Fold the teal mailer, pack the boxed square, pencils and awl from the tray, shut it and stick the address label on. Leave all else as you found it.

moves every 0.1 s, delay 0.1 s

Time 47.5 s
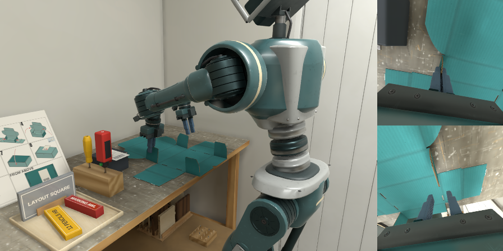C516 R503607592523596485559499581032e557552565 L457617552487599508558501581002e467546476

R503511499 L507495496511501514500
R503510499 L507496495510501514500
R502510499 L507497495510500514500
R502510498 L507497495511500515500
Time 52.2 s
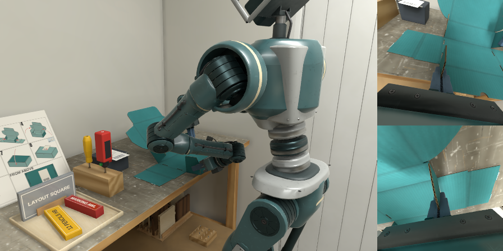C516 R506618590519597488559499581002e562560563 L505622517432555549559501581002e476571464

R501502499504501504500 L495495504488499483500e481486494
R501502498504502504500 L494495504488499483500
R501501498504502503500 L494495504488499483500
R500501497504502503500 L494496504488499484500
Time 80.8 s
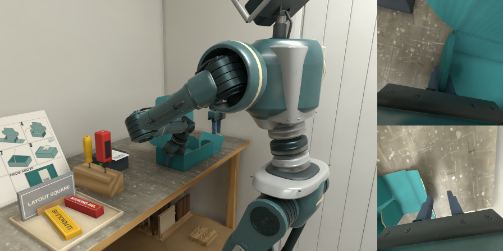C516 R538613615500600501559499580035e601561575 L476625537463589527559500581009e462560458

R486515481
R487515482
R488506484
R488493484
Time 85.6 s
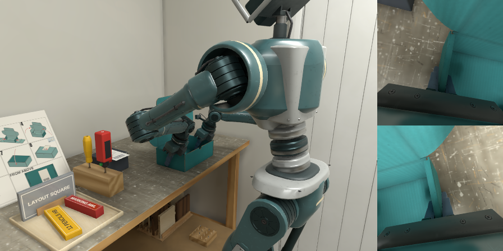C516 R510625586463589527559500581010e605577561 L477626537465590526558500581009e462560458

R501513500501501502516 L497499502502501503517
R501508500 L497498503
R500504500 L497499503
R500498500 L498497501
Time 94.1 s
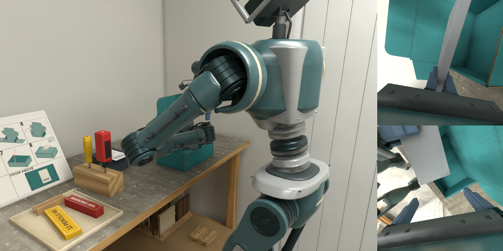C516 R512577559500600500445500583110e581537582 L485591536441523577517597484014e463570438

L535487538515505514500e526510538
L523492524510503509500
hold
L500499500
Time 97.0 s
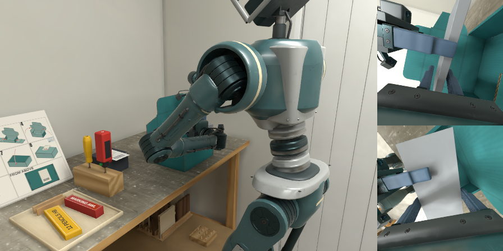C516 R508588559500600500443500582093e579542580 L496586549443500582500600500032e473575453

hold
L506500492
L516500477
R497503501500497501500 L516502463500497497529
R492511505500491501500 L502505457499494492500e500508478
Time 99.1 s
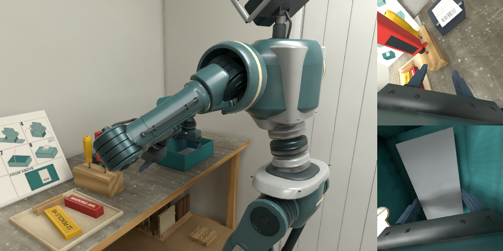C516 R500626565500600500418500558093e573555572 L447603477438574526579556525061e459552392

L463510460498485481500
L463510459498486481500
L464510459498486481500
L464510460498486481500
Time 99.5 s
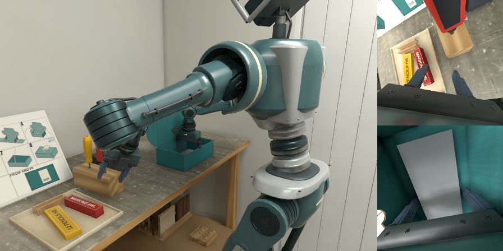C516 R500627565500600500418500558105e573556572 L432607460457590512584535541061e460536382

L464510461498486481500
L465510461498486482500
L464510462498486482500
L464509463498486482500
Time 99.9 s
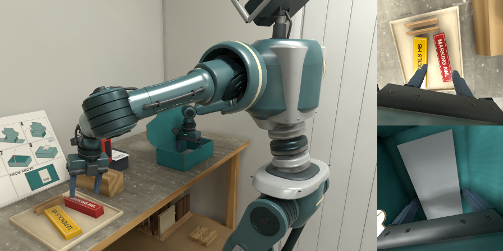C516 R500627565500600500418500558105e573556572 L416611443481598503580513558061e460531380

L472507471499489486500
L487504485
L498501496499499499500
R501500500
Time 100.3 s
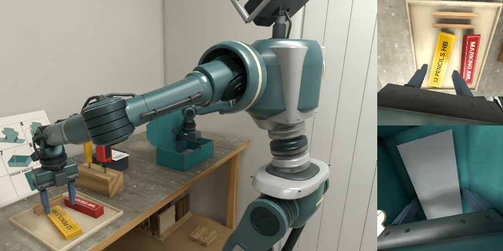C516 R500627565500600500418500558105e573556572 L405614432500600501572499569061e459536384

L500500500
L499509500
L498523501500501500500e497509508
L499529502
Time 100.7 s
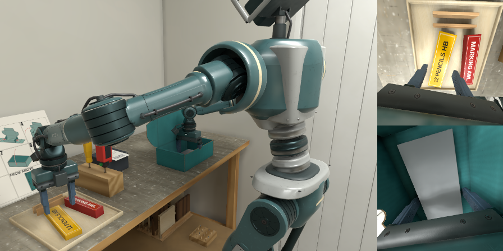C516 R500627565500600500418500558105e573556572 L405615432500600500572500569061e458537384

L499524502
L500515500
hold
hold
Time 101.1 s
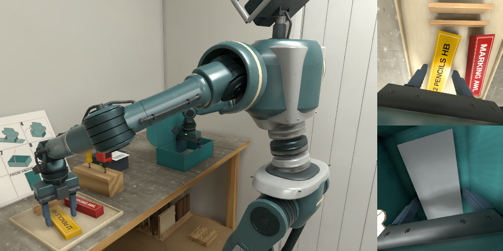C516 R500627565500600500418500558105e573556572 L405625432500600500573500568061e458541387

L500500500500500500460
L500500500500500500460
L500500500500500500460
L500500500500500500460
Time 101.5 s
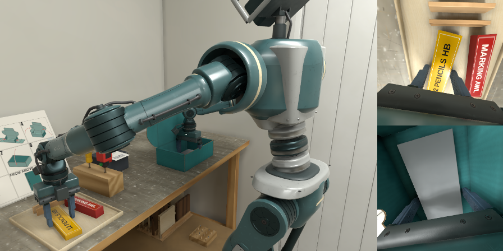C516 R500627565500600500418500558105e573556572 L405625432500600500573500568048e458541387

L500500500500500500490
L500500500500500500490
L500500500500500500490
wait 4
R500491500 L505478502500501500500
R500483500 L512458504500504500500
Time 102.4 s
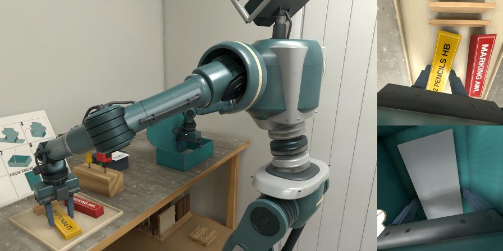C516 R500627565500600500418500558105e573556572 L405625432500600500573500568044e458541387

R500478500 L526456510500509500500
R501479500 L540471516500513500500
R500479501 L548480522500515500500
R500479500 L548482525500516499500
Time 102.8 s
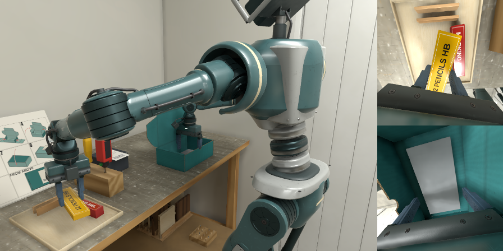C516 R500619565500600500418500558105e574553574 L415610436500600500580500559044e460532381

R500479500 L547483529500517499500
R500480500 L545484532500517499500
R500479500e500488505 L544485535500516500500
R501479501 L542487536500516500500
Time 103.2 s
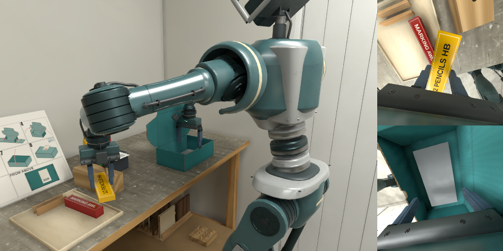C516 R500610565500600500418500558105e574549576 L435603448500600500592500539044e460530380

R503480503 L540488539500516500500
R505482504500500500460 L538489542500516499500
R509485508500499500460 L535490544500515499500e487528541
R512488511500499500460 L534492545500514500500e488526547
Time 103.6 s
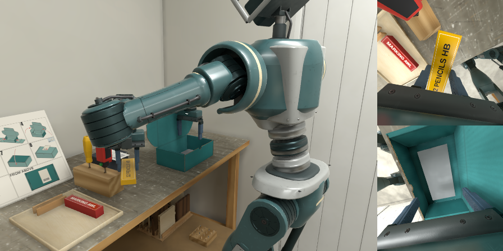C516 R501602566500600500419500558104e575545578 L451598464500600500599500516044e456540390

R514491513500500500460 L533494547500514500500
R515493513500500500460 L531496548500514500500
R515493513500500500463 L529497549500513500500
R515492512 L528497550500513500500
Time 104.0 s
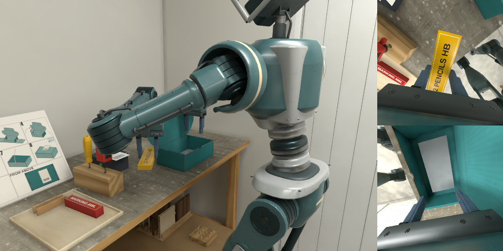C516 R507597571500600500418500557068e581543581 L465595484500600500600500495044e452551411

R515492513 L527499550500513500500e499501558
R515493513 L526500551501513500500e502496557
R514493513 L525501551501512500500e508498555
R514492512 L525502551501511500500
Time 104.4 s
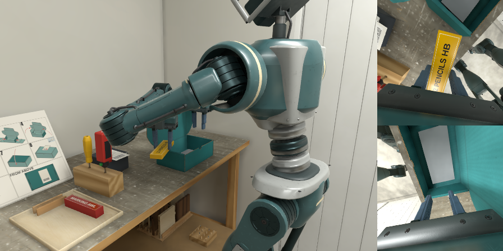C516 R513594577500600500418500558040e588541583 L476595505500600500597500477044e451553436

R514492513 L523504551501511500500
R515492513 L523505552500511500500
R514492513 L522506552500511500500
R513491514 L522507553501511500500
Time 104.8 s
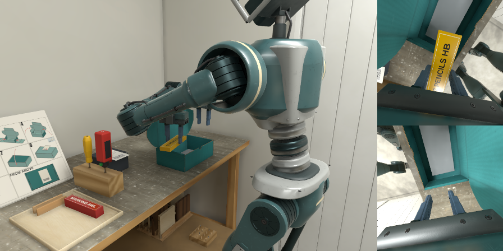C516 R519591582500600500418500557040e594539584 L486596527500600499592500461044e459553459

R512490514 L522508552501510500500
R511490514 L521511550501510500500
R510489514 L517521542501508500500
R509488515 L511534532501506500500
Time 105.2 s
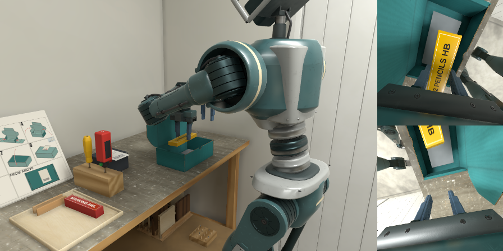C516 R524587588500600500418500557040e599537585 L495600549500600499585499447044e472550479

R508488515 L505544518
R507487515 L500548506501501500500
R507487515 L498540500
R506488514 L498526499500500500513
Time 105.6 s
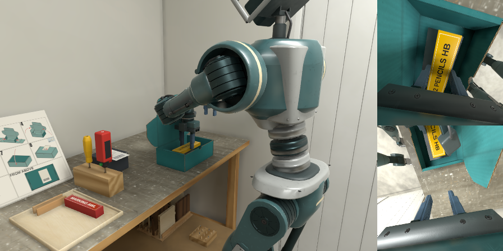C516 R528582594500600500418500558040e602534586 L498616558500600500582500442044e483554485

R504493509 L500513499
L500504500
R500500500
hold
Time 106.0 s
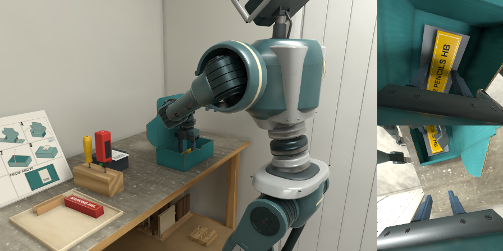C516 R530578598500600500418500558040e603533586 L498623558500600499582500442057e485556485

hold
L500478500
L501455498e482483499
L499445494501498500500
L496453486500496500493
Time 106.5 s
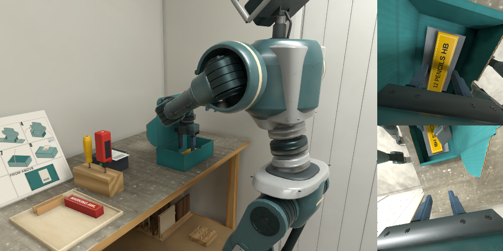C516 R530578598500600500418500558040e603533586 L498614558500600500582500442057e482553485

L488468472500491500500
L482484457499486499500
L478494449499483499500
L478498448499483499500
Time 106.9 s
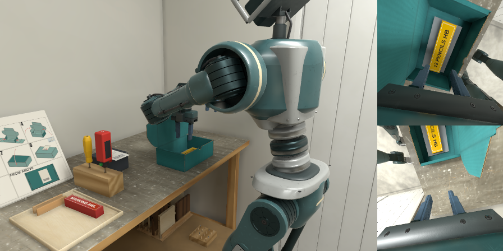C516 R530578598500600500418500558040e603533586 L494600547500600501588501453050e470551476

L478499448499482500500
L478501448499482500500e476506451
L477503449499482500500
L476505449499481499500
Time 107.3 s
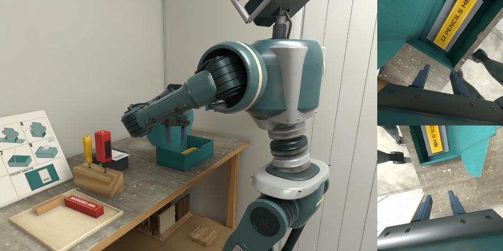C516 R530578598500600500418500558040e603533586 L485599526500600501597500476050e459556456

L475506449500481499500
L475506451500481500500
L473507452499481500500
L472508453499481500500
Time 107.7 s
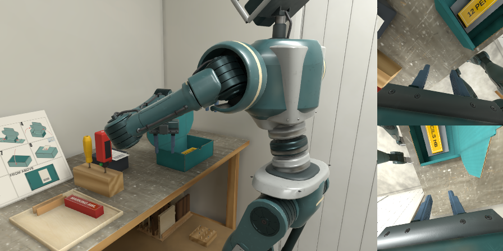C516 R530578598500600500418500558040e603533586 L475601504500600501600500503050e453557433

L470509455499480500500
L468509456500480500500
L465509458500480500500
L463509460500481500500
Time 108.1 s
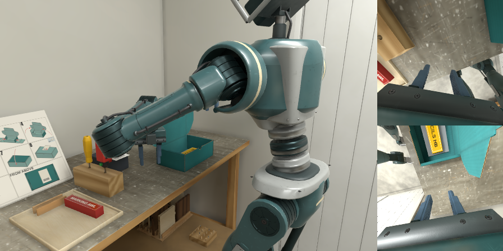C516 R530578598500600500418500558040e603533586 L463604485500600500595500532050e453553411

L461509462500481500500
L459509464500480500500
L457508467500480500500
L456507469500481500500
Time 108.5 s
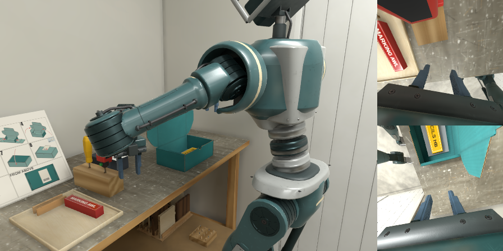C516 R530578598500600500418500558040e603533586 L446608469500600500582500557050e455545394

L455506471500482500500
L452504472500482500500
L452503475500483500500
L455502478500484500500e497496503
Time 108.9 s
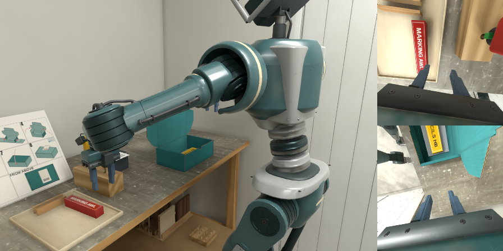C516 R530578598500600500418500558040e603533586 L427611456500600500563499578050e457541389

L471501486500490500500
L489500495499496501500
hold
hold
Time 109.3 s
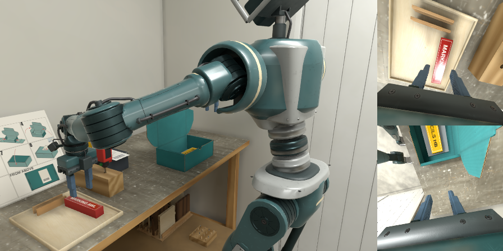C516 R530578598500600500418500558040e603533586 L415611450501600500550500586050e456540389

hold
hold
L498518501
L497534501
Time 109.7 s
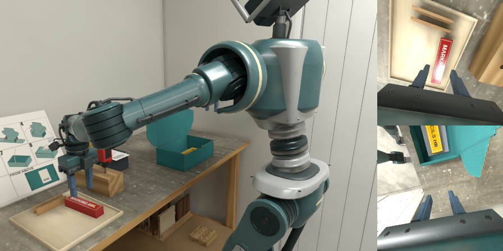C516 R530578598500600500418500558040e603533586 L415612450500600500550500586050e456540389

L498537501
L499526500
L501513500
L501505500
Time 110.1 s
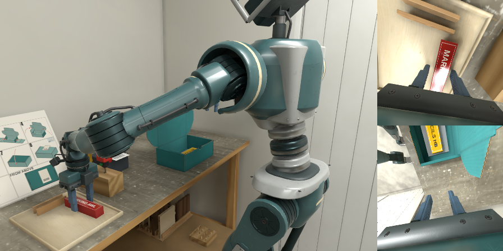C516 R530578598500600500418500558040e603533586 L414625450500600500550500586050e456546393

hold
L500500500500500500460
L500499500500500500460
L500499500500500500460
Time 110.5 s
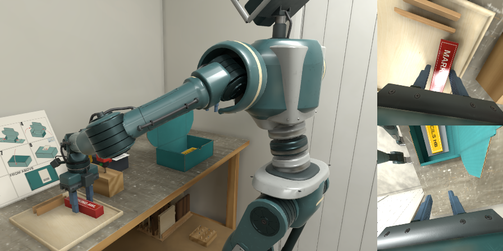C516 R530578598500600500418500558040e603533586 L414625450500600500550500586042e456546393

L500500500500500500463
hold
hold
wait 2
L503478501500501500500
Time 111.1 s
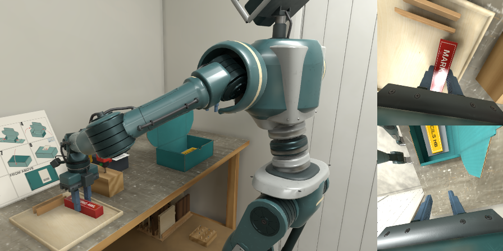C516 R530578598500600500418500558040e603533586 L414625450500600500550500586030e456546393

L509458501501502500500
L522453501501506500500
L536462503500510500500
L544469508499513500500
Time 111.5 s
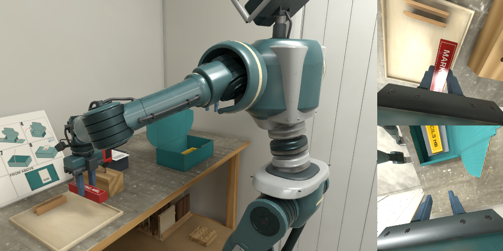C516 R530578598500600500418500558040e603533586 L421610451500600500556500583030e457539388

L546473512500515499500
L546475518500516499500
L545477523500517499500
L543481529500517500500
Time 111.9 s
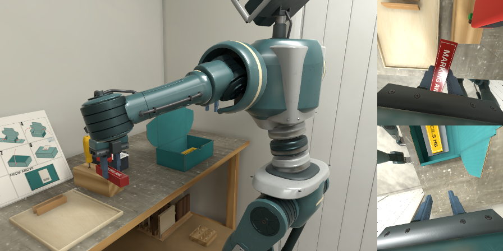C516 R530578598500600500418500558040e603533586 L440599457500600500572500569030e458534384

L541484533500518500500
L539487536500518500500e488521535
L537490539500518499500e488522543
L534492543500518499500e489523550
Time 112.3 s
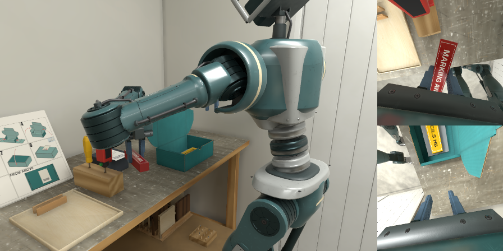C516 R530578598500600500418500558040e603533586 L457592471500600500588500548030e454541394

L532495545500518500500
L530497546500518500500
L529499548500517500500e496506558
L527501549500517500500e498500557
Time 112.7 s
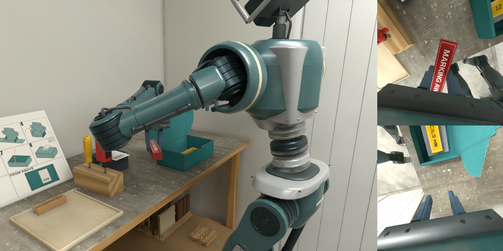C516 R530578598500600500418500558040e603533586 L470590490500600500597500523030e450550416

L525502549501518500500e500493555
L524503549501518500500e505495554
L523504550501517500500e510496553
L522506550500517500500
